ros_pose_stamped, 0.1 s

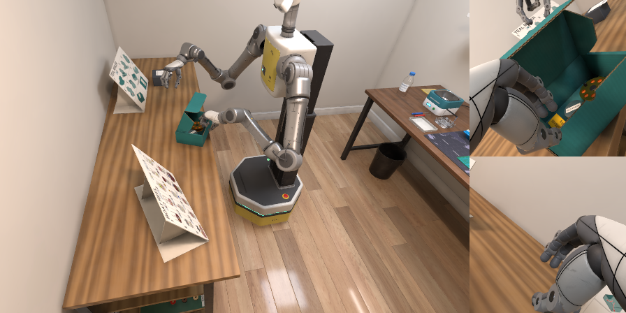R 632 -179 235, 19 34 -92, 87 38 32, 45, tips 14 20 134, 26 81 136, 7 81 135, -11 43 71. L 469 89 121, 26 -23 -94, -66 67 -35, 23, tips 15 -31 134, 25 -70 135, 7 -71 135, -11 -44 71. Base. Camera 654 1252 1022, -21 -69 -69, -97 24 6
right_pose: {position: {x: 0.6316, y: -0.1791, z: 0.2347}, orientation: {x: -0.521, y: -0.830, z: -0.198, w: 0.010}}
right_gripper: {position: 0.0449}
right_thumb: {thumb_x: 0.0136, thumb_y: 0.0203, thumb_z: 0.1337}
right_index: {index_x: 0.0256, index_y: 0.0814, index_z: 0.1356}
right_middle: {middle_x: 0.0068, middle_y: 0.0814, middle_z: 0.1351}
right_ring: {ring_x: -0.0109, ring_y: 0.0434, ring_z: 0.0715}
left_pose: {position: {x: 0.4692, y: 0.0891, z: 0.1208}, orientation: {x: -0.376, y: 0.909, z: -0.160, w: 0.076}}
left_gripper: {position: 0.0235}
left_thumb: {thumb_x: 0.0153, thumb_y: -0.0307, thumb_z: 0.1341}
left_index: {index_x: 0.0254, index_y: -0.0701, index_z: 0.1349}
left_middle: {middle_x: 0.0068, middle_y: -0.0706, middle_z: 0.1353}
left_ring: {ring_x: -0.0109, ring_y: -0.0435, ring_z: 0.0715}
base: {forward: 0.0000, left: 0.0000, turn_left: 0.000}

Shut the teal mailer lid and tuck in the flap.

right_pose: {position: {x: 0.6315, y: -0.1791, z: 0.2348}, orientation: {x: -0.521, y: -0.830, z: -0.198, w: 0.010}}
right_gripper: {position: 0.0451}
right_thumb: {thumb_x: 0.0138, thumb_y: 0.0202, thumb_z: 0.1337}
right_index: {index_x: 0.0256, index_y: 0.0812, index_z: 0.1353}
right_middle: {middle_x: 0.0068, middle_y: 0.0821, middle_z: 0.1348}
right_ring: {ring_x: -0.0102, ring_y: 0.0434, ring_z: 0.0710}
left_pose: {position: {x: 0.4641, y: 0.0783, z: 0.1200}, orientation: {x: -0.424, y: 0.890, z: -0.148, w: 0.079}}
left_gripper: {position: 0.0238}
left_thumb: {thumb_x: 0.0151, thumb_y: -0.0304, thumb_z: 0.1343}
left_index: {index_x: 0.0256, index_y: -0.0709, index_z: 0.1351}
left_middle: {middle_x: 0.0068, middle_y: -0.0708, middle_z: 0.1354}
left_ring: {ring_x: -0.0109, ring_y: -0.0435, ring_z: 0.0718}
base: {forward: -0.0001, left: 0.0000, turn_left: 0.000}
